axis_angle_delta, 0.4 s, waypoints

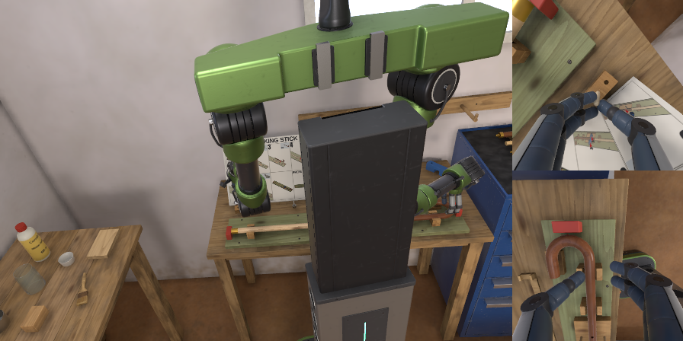R 267 -484 116, 0 0 -100, -100 9 0, 35, tips 0 -27 145, 12 26 146, -12 26 146. L 592 287 91, 0 0 -100, 87 49 0, 0, tips 0 8 145, 12 -9 147, -12 -6 145. Base. Camera -699 213 1171, 80 -1 -60, -12 -98 -15

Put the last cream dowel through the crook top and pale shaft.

right position: 0.0 0.0 0.0; rotation: 0.93 -0.37 -0.02 0.1; gripper: 3.5; thumb: 0.0 0.0 0.0; index: 0.0 0.1 0.0; middle: 0.0 0.0 0.0
left position: -7.3 -15.0 3.7; rotation: -0.03 0.08 -1.00 7.9; thumb: 0.0 -0.4 -0.2; index: 0.0 0.5 -0.2; middle: 0.0 0.0 0.1
base: 0.0 0.0 0.0
